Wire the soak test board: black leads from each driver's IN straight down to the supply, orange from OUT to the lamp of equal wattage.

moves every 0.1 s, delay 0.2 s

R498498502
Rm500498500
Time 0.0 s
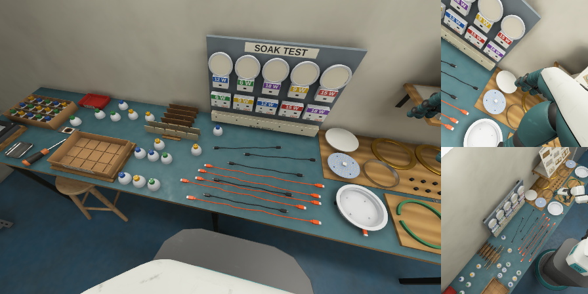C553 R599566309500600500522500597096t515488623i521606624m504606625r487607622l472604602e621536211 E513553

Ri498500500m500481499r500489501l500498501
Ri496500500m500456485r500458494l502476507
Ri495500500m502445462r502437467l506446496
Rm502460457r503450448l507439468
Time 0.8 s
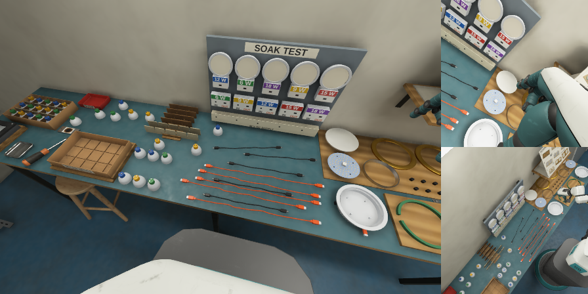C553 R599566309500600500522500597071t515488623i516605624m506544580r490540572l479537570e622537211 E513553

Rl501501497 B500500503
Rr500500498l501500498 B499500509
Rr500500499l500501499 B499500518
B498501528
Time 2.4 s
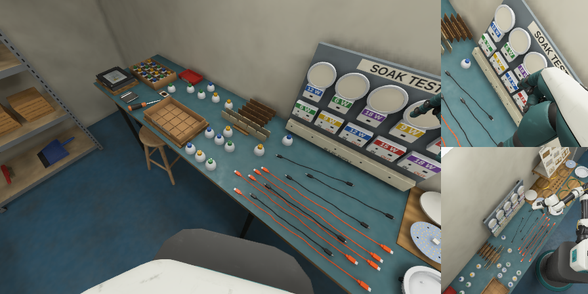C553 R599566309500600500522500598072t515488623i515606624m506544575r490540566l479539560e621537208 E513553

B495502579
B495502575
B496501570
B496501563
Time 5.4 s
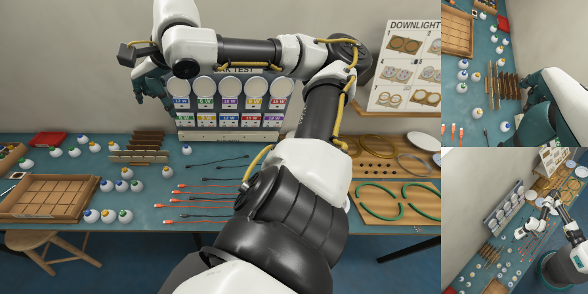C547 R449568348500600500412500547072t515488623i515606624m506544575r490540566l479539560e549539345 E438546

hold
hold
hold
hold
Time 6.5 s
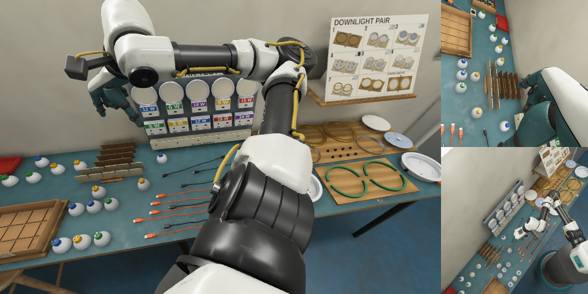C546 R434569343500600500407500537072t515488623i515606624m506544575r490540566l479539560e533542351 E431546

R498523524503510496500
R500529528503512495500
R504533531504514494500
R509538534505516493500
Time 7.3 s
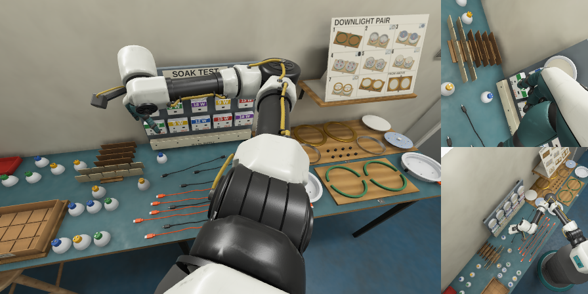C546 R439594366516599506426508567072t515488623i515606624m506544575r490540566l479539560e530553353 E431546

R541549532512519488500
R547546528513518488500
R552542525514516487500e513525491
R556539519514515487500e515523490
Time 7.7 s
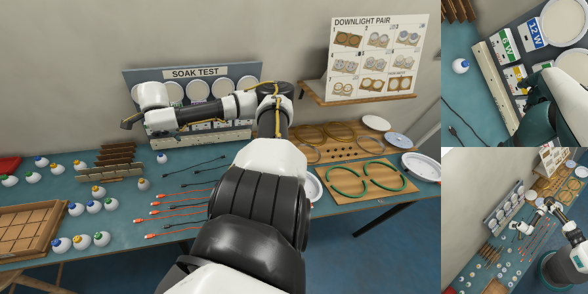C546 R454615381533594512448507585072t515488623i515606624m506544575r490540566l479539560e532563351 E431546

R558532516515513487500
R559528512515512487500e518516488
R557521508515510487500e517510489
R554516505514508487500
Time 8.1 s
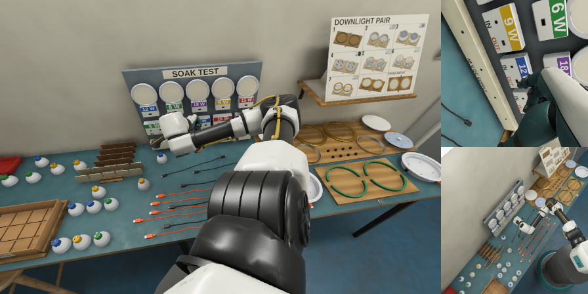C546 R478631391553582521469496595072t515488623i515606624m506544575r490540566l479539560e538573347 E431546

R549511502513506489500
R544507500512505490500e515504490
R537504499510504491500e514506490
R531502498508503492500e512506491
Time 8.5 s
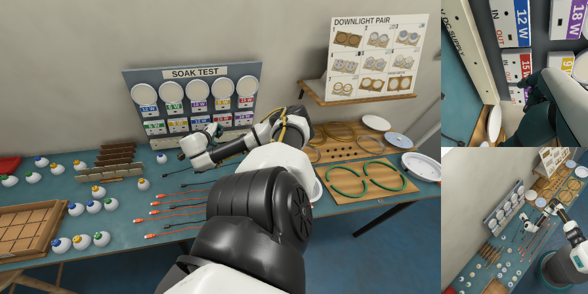C546 R501639395569566529479481596072t515488623i515606624m506544575r490540566l479539560e545576343 E431546

R523500498506501494500e509502495
R514499498504501496500e506501496
R507498499503501498500e503501498
Re501502499
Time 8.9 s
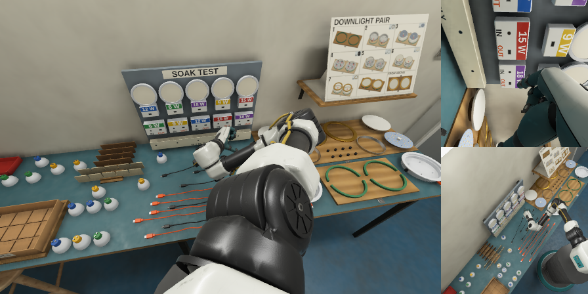C546 R515640394577554533480471594072t515488623i515606624m506544575r490540566l479539560e550578340 E431546

hold
hold
hold
hold
hold
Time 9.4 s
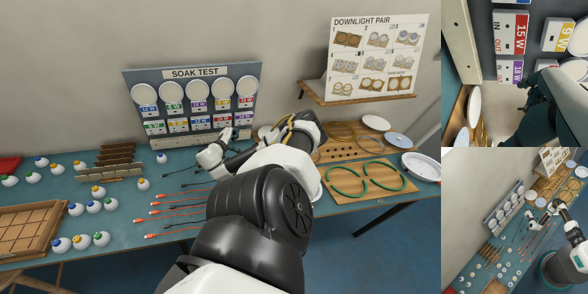C546 R517640394578552534480469593072t515488623i515606624m506544575r490540566l479539560e551578339 E431546

R498498499
R498497498
hold
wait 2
R500500500499500499500t500506502i500494502
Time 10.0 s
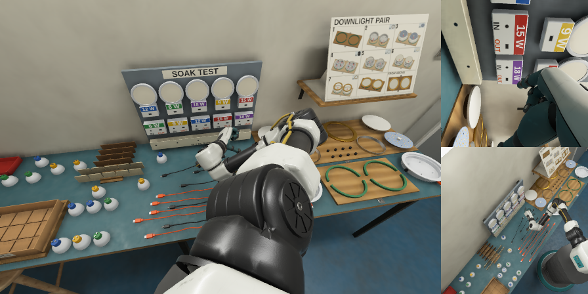C546 R517640394578552534480469593072t515488623i515606624m506544575r490540566l479539560e551578340 E431546

R502502501t500512501i500489501
R503503501498499499500i500488501
R503504501498499499500t500511500i500489500
R504505502498500499500t500511500i500488500
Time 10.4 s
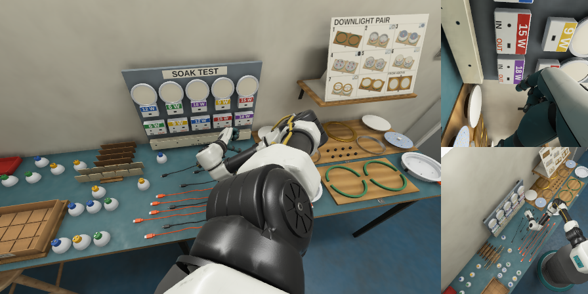C546 R518641395579552533480471593058t515497625i515596626m506544575r490540566l479539560e551579339 E431546

R505506502497500499500t500512500i500488500
R506506502497499499500t500512500i500489500
R506506502497500499500t500510500i500488500
R507508503496500499500t500510500i500488500
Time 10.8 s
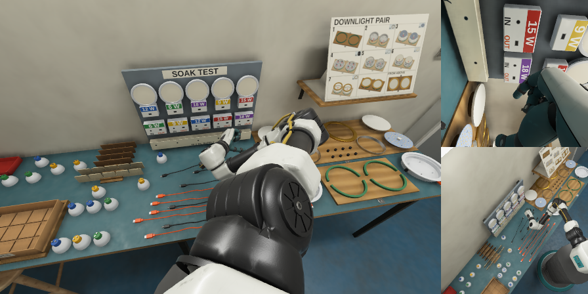C546 R520644396579552532478475594037t515510625i515582625m506544575r490540566l479539560e551578339 E431546

R508508503496500499500t500509500i500495500
R509508503496499499500t500509500i500494500
R509509503496499499500t501511498i501485497m500500499r500500499l500500499
R509509503496499498500t500503500i500497500m500500499
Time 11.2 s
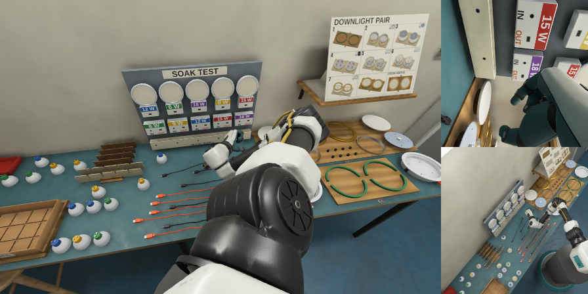C546 R524648397580552530478480595020t515522625i516571626m506544575r490540566l479539560e551576340 E431546

R510509503495499499500t501515496i502486496m500500499r500500499
R510509504495499499500t499498501i499506501m500500501r500500501
R509508503495499499500m500500501r500500501
R509508502496500499500
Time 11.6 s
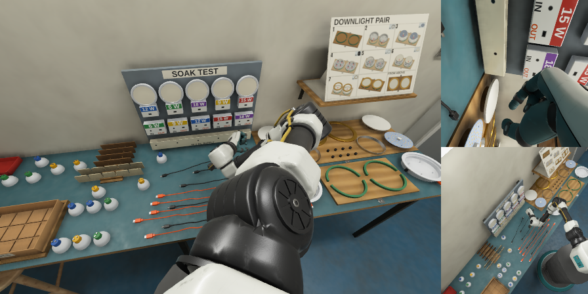C546 R528652399580553527476487596002t516534623i517558623m506544574r490540565l479539559e551574340 E431546

R508506503496499499500
R508507501496499500500
R507505502497499500500
R506505501497500500500
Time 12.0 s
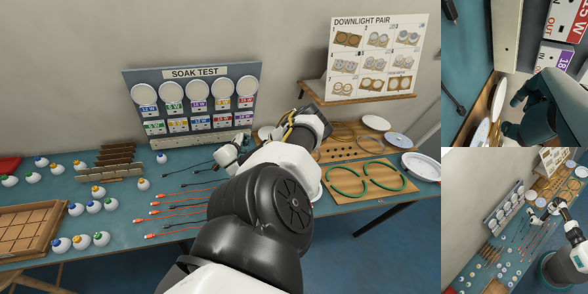C546 R532656400581553525475494597013t515527625i515567625m506544575r490540566l479539559e552574340 E431546

R505504501497499500500
R505504501498499500500
R504503500498500500500
R503503499498500501500
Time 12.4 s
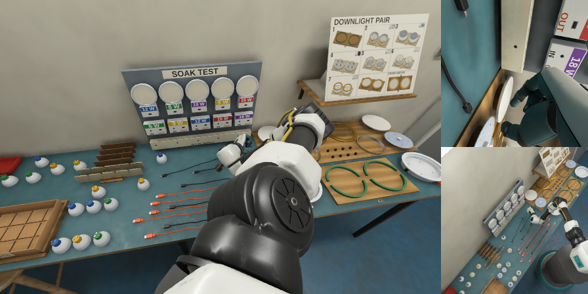C546 R535660401581554523474498596013t515527625i515567625m506544575r490540566l479539559e552574340 E431546

R502502500
R501501500499499500500
R501501499
hold
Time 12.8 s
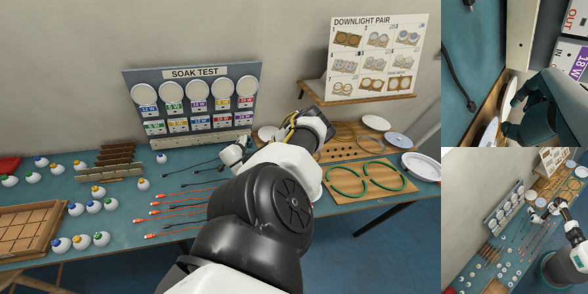C546 R537662401580556522474500597013t515527625i515567625m506544575r490540566l479539559e554575338 E431546

hold
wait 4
R500497499
hold
hold
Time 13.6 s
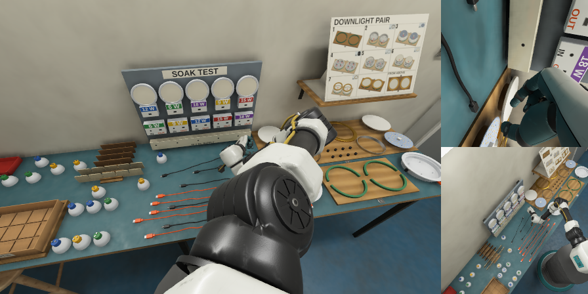C546 R537662401580556522473500596013t515527625i515567625m506544575r490540566l479539559e554576338 E431546

hold
R501508500500500501500t500506499i500497499
R503520501t502519495i502485496m500500497r500500498l500500499
R505529500t501507498i501495499m500500499r500500499l500500501
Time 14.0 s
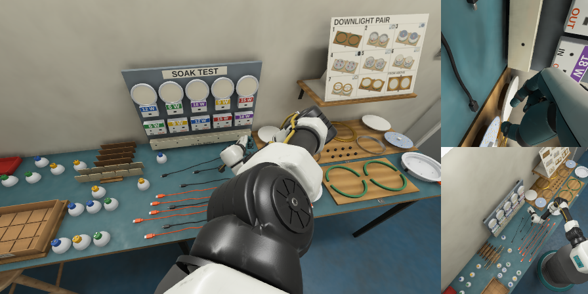C546 R537662401580556522473500596013t515527625i515567625m506544575r490540566l479539559e554575338 E431546

R503530499t502517494i502484495m500500498r500500498l500501499
R500525498t499498501i499502501m500500501r500500501l500500501
R499518498t500509497i501491497m500500498r500500498l500500498
R499508499t500488504i499509503m500500502r500500501l500500501
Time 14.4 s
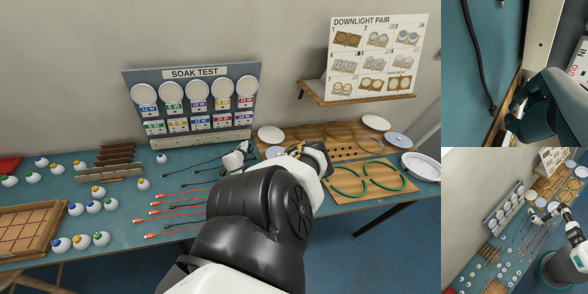C546 R539673402580556522474500596000t516540621i517556623m506544573r490540565l479539559e556596325 E431546

Rt504485504i498509503
Rt507483505i498510503m500500502
R502502499500500500500t509487503i499503501
Rt508494502
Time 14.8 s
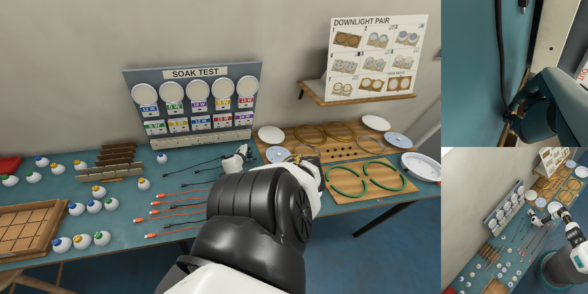C546 R539677402580556522473500596001t509536623i516561625m506544574r490540565l478539559e554602322 E431546

R500500499t503500500
Rt502508500i501494500
Rt501510499
Rt501510499i501492499
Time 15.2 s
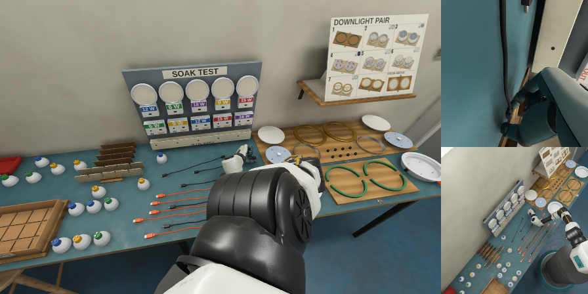C546 R539678402580556523473500596012t514526625i515563626m506544574r490540566l478539560e554603321 E431546

Rt500508499i501491499
Rt500506500i501491499
Rt500503499i501493498
Rt501509496i502487495m500500498r500500499l501500498
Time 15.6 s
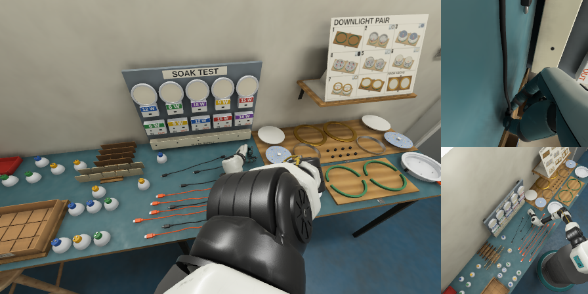C546 R539678402580555523473500596001t515535625i515560627m506544574r490540566l478539560e554603321 E431546

Rt502515494i503481492m500500497r500500497
R500498498t502517494i504479492m500500497l501500497
R499488499m500500497r500500497
R495476500500499499500m500500497r500500497l501500498
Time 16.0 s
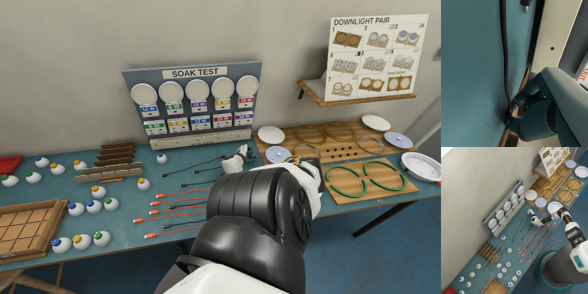C546 R539678402580555523473499596000t515537624i515559626m506544573r490540565l479539558e554603321 E431546

R485466501501497496500t502514495i501483494m500500497r500500497l500500498
R474462501501495494500t502509497i500489496m500500497r500500497l500500498
R465462501501493493500m500500497r500500497l500500498
R459463500500490493500t503508498i502491497m500500497l500501498
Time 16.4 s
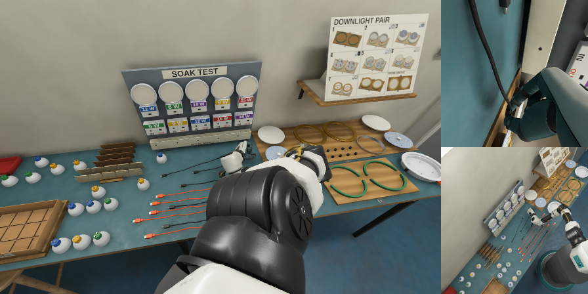C546 R536670402580554525471500596000t514536624i517558626m506544569r490540561l479539555e556595326 E431546

R456466499499488493500t502509497i501491497m500500497r499501498l500501498
R455468498499487493500
R454472497499486494500m500501498r500501499l500501499
R452474496498485495500
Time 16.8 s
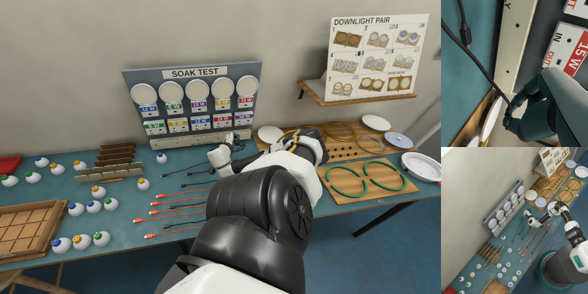C546 R520655403581546537457503590001t515535625i516557626m506544565r490540558l479540553e553588333 E431546

R450476495497484495500r500502499
R449478495497483495500
R449482495496483496500
R449484495496482497500t501510497
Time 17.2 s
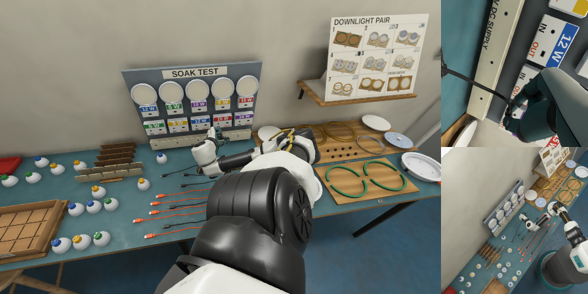C546 R500644402575541552439510579001t515535624i516557626m506545563r490541557l478541552e549590334 E431546

R449488495496482497500t502512496i502489496
R449492495496482496500t502514496i502487496l500500499
R449495495496481497500t502515495i502485495
R450498495496481497500t502517495i503483494
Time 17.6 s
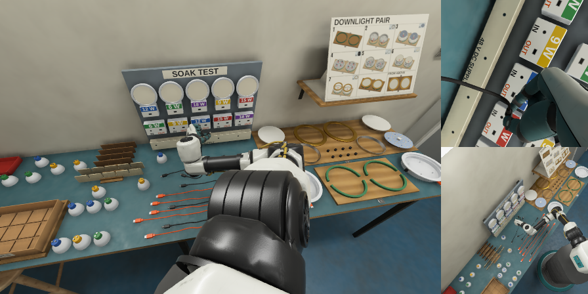C546 R479637401562541567422518561001t515535624i516557626m506545563r490542556l478541552e543601331 E431546

R450503495496481497500t502518494i503481493m500500499
R449508495496481497500
R450513496496481497500r500501499
R451517497496482497500
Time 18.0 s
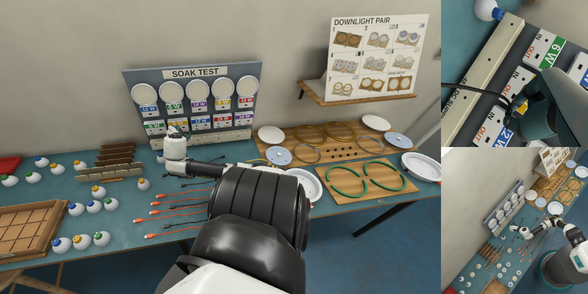C546 R457637400544543579410525536000t515536624i516558626m506545563r490543556l478541551e529615324 E431546

R454521499496482497500
R456525500496483497500
R459531501496484498500
R463534503496486498500
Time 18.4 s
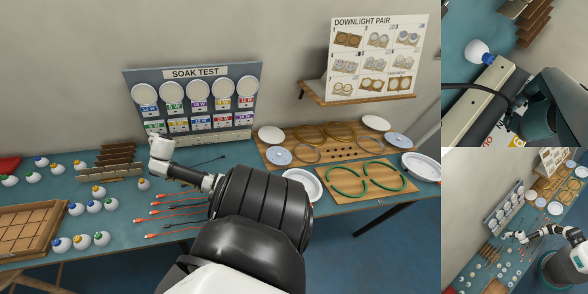C546 R435645399524546585405530510000t515536624i516558626m506545563r490543556l478541551e513623317 E431546

R472534506497489498500
R480531508498492499500
R488525509498495499500
R495517508
